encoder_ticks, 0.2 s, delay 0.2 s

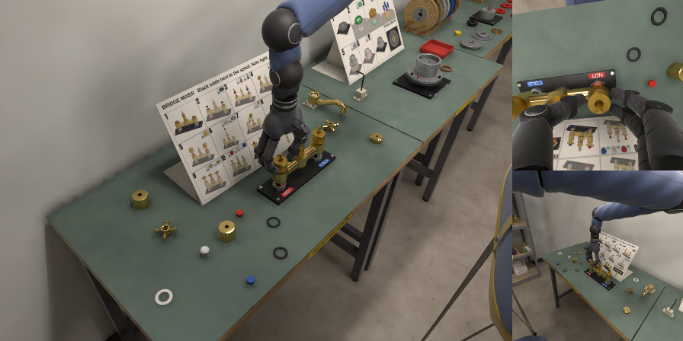R joints 87 46 -110 115 -70 -12 94, 638 -243 112, 0 0 -100, 45 89 0, 41, tips 0 -32 177, 15 31 179, -15 31 178. Torso joints 901. Camera 312 507 844, 34 -64 -69, -88 -47 0
3033,2570,799,3351,1247,1917,3116,41,0,-32,177,15,31,179,-15,31,178,901

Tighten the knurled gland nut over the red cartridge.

3066,2561,754,3354,1273,1928,2617,41,0,-32,176,15,32,179,-15,31,178,898
